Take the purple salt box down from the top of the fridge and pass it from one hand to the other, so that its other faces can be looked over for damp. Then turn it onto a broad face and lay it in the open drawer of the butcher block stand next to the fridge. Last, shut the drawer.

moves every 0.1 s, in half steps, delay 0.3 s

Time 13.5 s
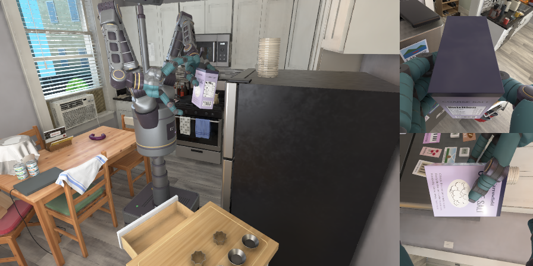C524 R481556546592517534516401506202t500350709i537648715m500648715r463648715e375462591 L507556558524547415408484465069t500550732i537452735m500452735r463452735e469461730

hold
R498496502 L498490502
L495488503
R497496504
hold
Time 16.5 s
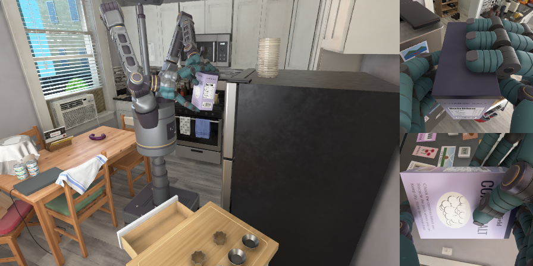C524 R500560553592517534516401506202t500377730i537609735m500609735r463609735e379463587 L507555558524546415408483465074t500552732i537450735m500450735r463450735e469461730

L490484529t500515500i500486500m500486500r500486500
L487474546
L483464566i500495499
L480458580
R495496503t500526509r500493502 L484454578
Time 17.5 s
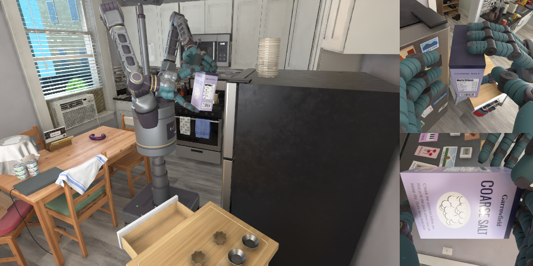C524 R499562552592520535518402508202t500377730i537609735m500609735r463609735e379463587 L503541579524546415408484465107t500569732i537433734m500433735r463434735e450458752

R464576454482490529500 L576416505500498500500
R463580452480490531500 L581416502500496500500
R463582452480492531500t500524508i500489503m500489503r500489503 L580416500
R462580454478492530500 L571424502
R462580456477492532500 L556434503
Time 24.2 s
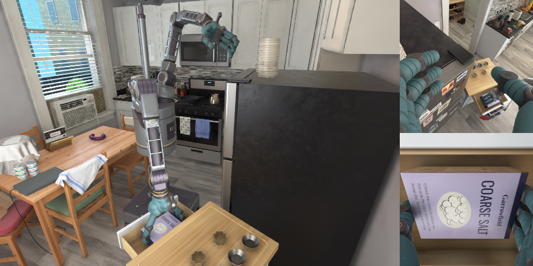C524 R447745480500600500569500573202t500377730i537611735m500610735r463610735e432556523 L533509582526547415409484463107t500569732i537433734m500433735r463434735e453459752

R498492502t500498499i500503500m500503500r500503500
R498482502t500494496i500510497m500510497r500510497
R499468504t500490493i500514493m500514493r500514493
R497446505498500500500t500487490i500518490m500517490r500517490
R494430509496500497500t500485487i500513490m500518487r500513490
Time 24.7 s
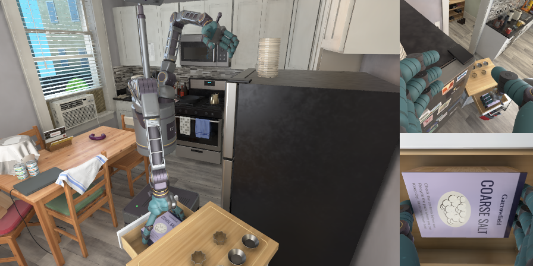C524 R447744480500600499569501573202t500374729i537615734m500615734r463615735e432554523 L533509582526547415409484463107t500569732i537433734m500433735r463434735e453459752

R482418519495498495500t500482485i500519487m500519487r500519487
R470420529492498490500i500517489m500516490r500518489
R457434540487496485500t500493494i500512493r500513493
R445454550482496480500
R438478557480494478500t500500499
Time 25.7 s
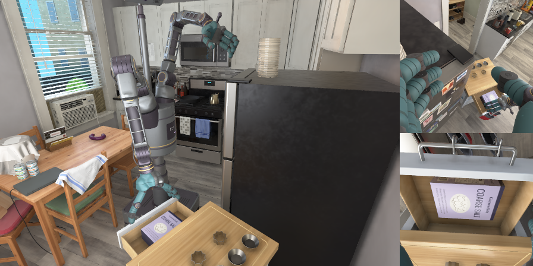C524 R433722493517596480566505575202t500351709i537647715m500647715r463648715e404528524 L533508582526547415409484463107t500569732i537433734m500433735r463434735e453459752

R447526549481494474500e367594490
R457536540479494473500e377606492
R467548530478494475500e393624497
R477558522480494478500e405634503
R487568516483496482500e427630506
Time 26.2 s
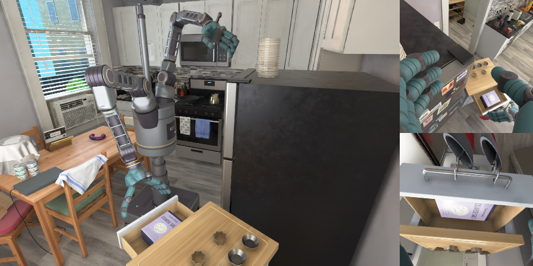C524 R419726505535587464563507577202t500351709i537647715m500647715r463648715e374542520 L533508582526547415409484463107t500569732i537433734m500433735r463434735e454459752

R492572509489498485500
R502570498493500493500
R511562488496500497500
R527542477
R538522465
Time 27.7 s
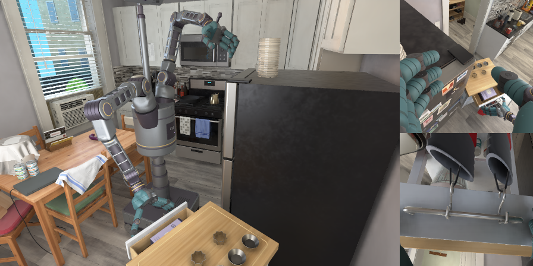C524 R440751485550572452562508578202t500348707i537647715m500647715r463649714e373581516 L534509582526547416409484463107t500569732i537433734m500433735r463434735e454459752

R565494440t500506504r500498501
R555494450
R540494465t500506505
R527494477
R517494487t500507505
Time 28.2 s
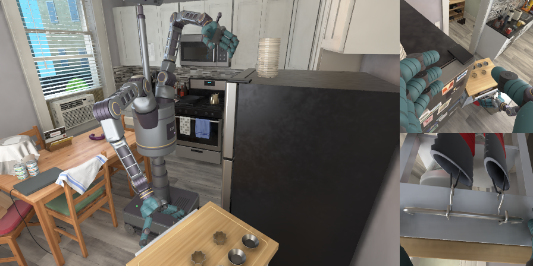C524 R456751470550572452562508578202t500349707i537647715m500647715r463648715e383581515 L533509582526547416409484463107t500569732i537433734m500433735r463434735e454460752

hold
hold
hold
Rt500507504
Rr500499501
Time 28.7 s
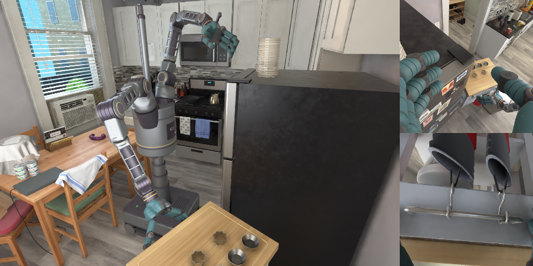C524 R460751466550572452562508578202t500350709i537647715m500647715r463648715e385581515 L533508582526547415409484463107t500569732i537433734m500433735r463434735e453459752

Rt500507504
hold
R513496495
R518496489r500497501
R526496483
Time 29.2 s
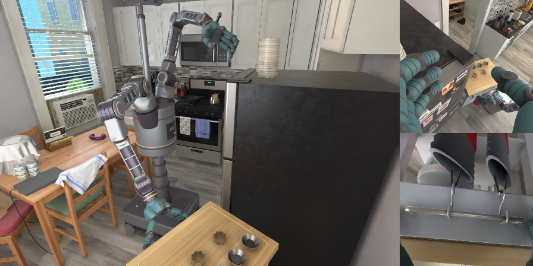C524 R460751466550572452563509577202t500351709i537647715m500647715r463649714e386581515 L533508582526547415409484463107t500569732i537433734m500433735r463434735e454459752

R533496476r500497502
R534496474
R529494477
R524494482
R519494487
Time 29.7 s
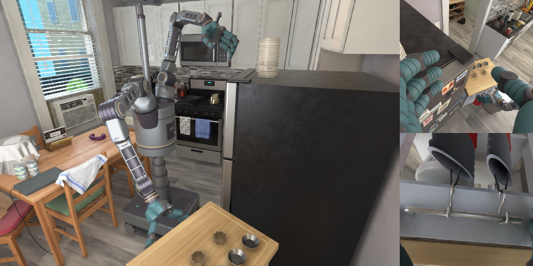C524 R463751463550572452563508578202t500351709i537647715m500647715r463648715e387582515 L533508582526547415409484463107t500569732i537433734m500433735r463434735e454459752

R518494489r500497502
hold
Rt500505504r500496502
hold
R516494491
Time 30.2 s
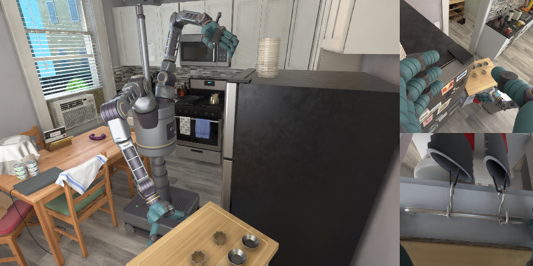C524 R465751461550572452563509577202t500351709i537647715m500647715r463649714e390582515 L533508582526547415409484463107t500569732i537433734m500433735r463434735e454459752

R516494489t500505503
hold
hold
hold
hold
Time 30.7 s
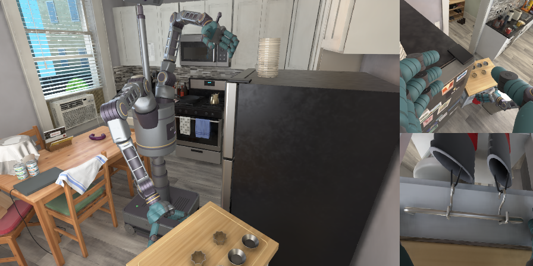C524 R465751461550572452563508578202t500350709i537647715m500647715r463648715e389583515 L533508582526547415409484463107t500569732i537433734m500433735r463434735e454460752

hold
hold
hold
hold
hold
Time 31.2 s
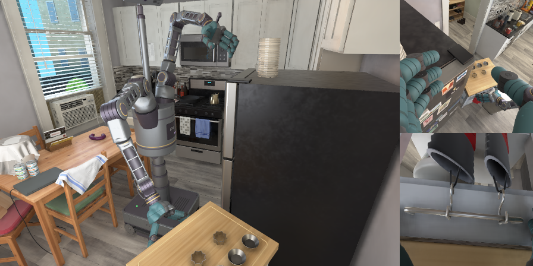C524 R465751461550572452563508578202t500350708i537647715m500647715r463648715e389583515 L533508582526547415409484463107t500569732i537433734m500433735r463434735e454460752

Rt500506504
hold
hold
hold
hold
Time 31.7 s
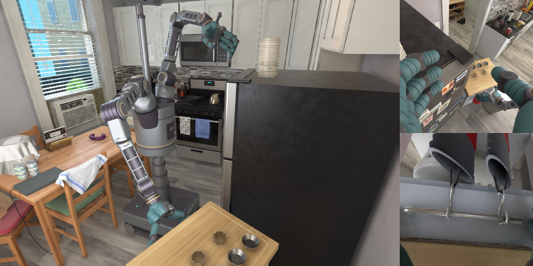C524 R465751461550572452563508578202t500350708i537647715m500647715r463648715e389583515 L533508582526547415409484463107t500569732i537433734m500433735r463434735e454460752

hold
hold
hold
hold
hold
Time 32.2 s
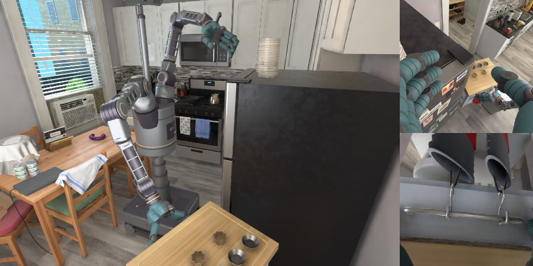C524 R465751461550572452563508578202t500350708i537647715m500647715r463648715e389583515 L533508582526547415409484463107t500569732i537433734m500433735r463434735e454460752

R502492502r500498501e492498500
R486488518e480492500
R456484544t500505504
R429482569t500499500r500501500
R414476581t500496497e444480503
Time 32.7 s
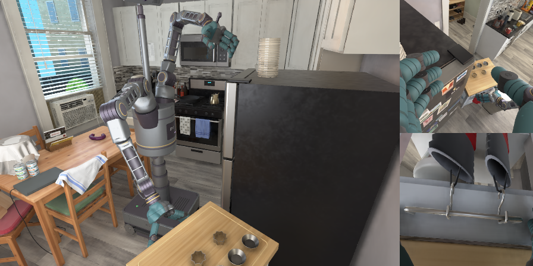C524 R465750462551571452562509578202t500354711i537647715m500647715r463647715e388582515 L534509581526547415409484463107t500569732i537433734m500433735r463434735e454459752

R419478580r500501499e436486505
R434484564t500497497e448494506 L499496506
R454492546e469498504
R477494522
Rt500499500r500502499
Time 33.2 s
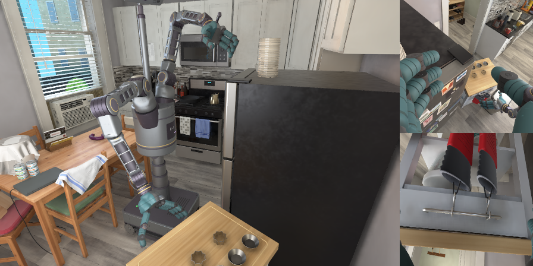C524 R448746478550572452562509578202t500352710i537647715m500647715r463647715e378576515 L533508582526547415409484463107t500569732i537433734m500433735r463434735e453459752

hold
R498494502
hold
L497496505
hold
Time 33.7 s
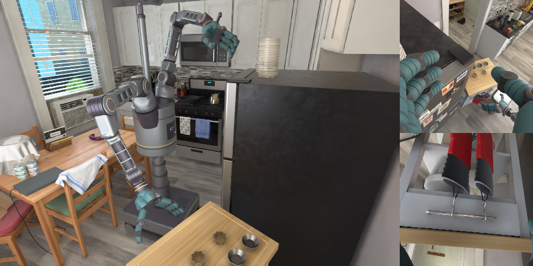C524 R444746482551572453561508579202t500350709i537647715m500647715r463648715e374575515 L534509582526547415409484463107t500569732i537433734m500433735r463434735e454459752

hold
hold
hold
hold
hold
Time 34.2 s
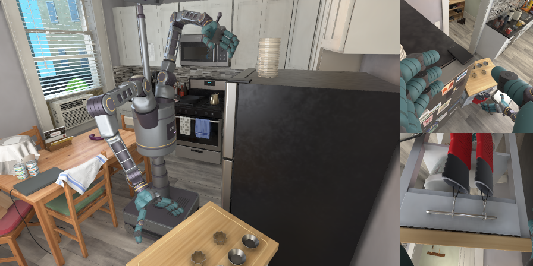C524 R444746482551572453561508579202t500350709i537647715m500647715r463648715e374575515 L533508582526547416409484463107t500569732i537433734m500433735r463434735e454459752

hold
hold
hold
hold
hold
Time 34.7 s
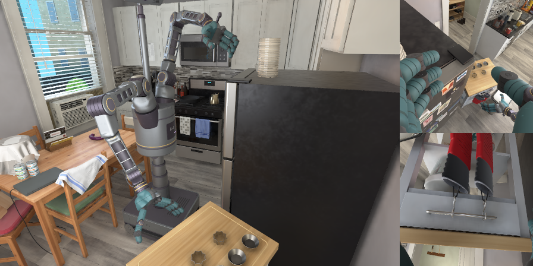C524 R444746482551572453561508579202t500350709i537647715m500647715r463648715e374575515 L533508582526547415409484463107t500569732i537433734m500433735r463434735e454459752

done
